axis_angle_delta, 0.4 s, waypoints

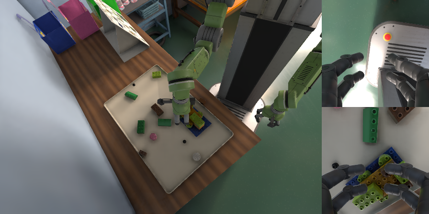R 415 -161 830, 6 -2 -100, -84 -55 -4, 28, tips 18 -22 131, 18 22 130, -18 21 131, -18 -21 131. L 125 192 560, 0 0 -100, 11 -99 0, 40, tips 18 28 146, 18 -28 146, -18 -28 146, -18 28 146. Base. Camera 642 17 1516, -28 -36 -89, -54 82 -17

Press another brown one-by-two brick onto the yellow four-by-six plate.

right position: 8.3 -1.3 0.0; rotation: 0.07 0.00 -1.00 37.8; thumb: 0.0 -0.1 0.0; index: 0.0 -0.1 0.0; middle: 0.0 0.1 0.0; ring: 0.0 -0.1 0.0
left position: 0.0 0.0 0.0; rotation: 0.64 0.77 0.07 0.1; gripper: 4.0; thumb: 0.0 0.0 0.0; index: 0.0 -0.1 0.0; middle: 0.0 -0.1 0.0; ring: 0.0 0.1 0.0
base: 0.0 0.0 0.0
